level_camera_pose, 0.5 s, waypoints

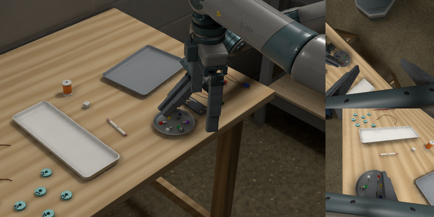R 18 904 1170, -65 71 -27, -38 -1 92, 13. L 96 695 916, 0 100 0, 18 0 -98, 128. Camera 956, 1 61 79, 100 -1 0
R505726543435571473462499592013 L524674479500600500518500402128

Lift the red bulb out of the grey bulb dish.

R505734542435571473462500592013
